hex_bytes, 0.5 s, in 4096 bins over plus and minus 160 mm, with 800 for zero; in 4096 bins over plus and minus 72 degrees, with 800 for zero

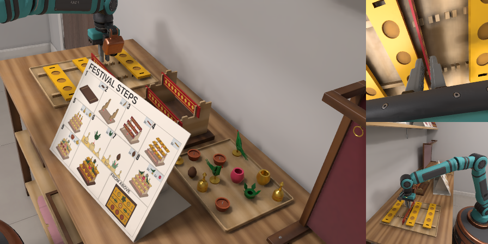R -239 707 1355, 0 100 0, 83 0 55, 12. Base. Camera 1543, 6 59 81, 100 -10 0

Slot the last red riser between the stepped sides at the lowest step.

7FE7F99EF800800800E38800800800
